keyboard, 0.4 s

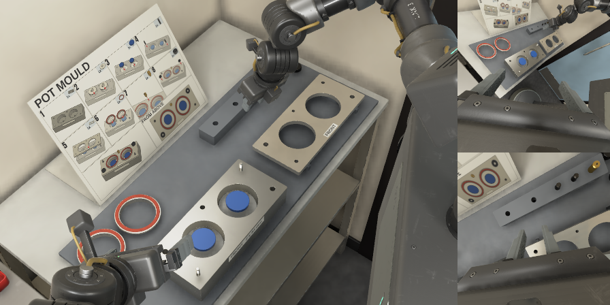R 45 1055 1013, -22 94 27, 77 0 63, 33. L -127 767 438, 23 66 72, 95 -32 0, 110. Base. Camera 2001, -1 78 63, 100 1 0

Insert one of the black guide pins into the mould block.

R> d9 f5 w82 e7 x3
